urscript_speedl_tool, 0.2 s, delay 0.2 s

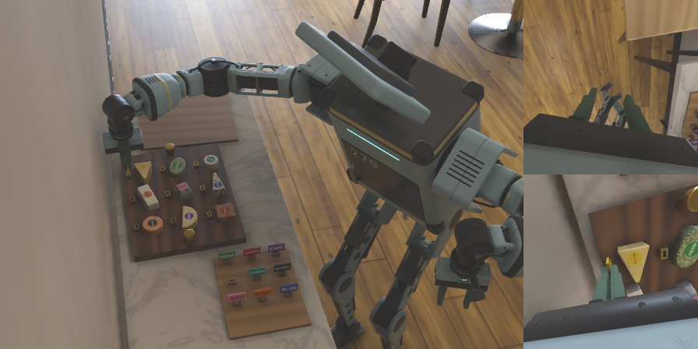R -390 1370 1514, 0 100 0, 97 0 24, 3. L 450 1259 939, 0 100 0, -99 0 16, 48. Base. Camera 1441, 1 68 73, 100 -1 0

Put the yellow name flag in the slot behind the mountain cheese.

speedl(in_tool([0.000, 0.001, 0.014, 0.00, 0.00, 0.00]), a=5) # right
rq_move(255) # right
speedl(in_tool([0.000, 0.000, 0.000, 0.00, 0.00, 0.00]), a=5) # left
rq_move(144) # left
set_base([0.000, 0.000, 0.00])
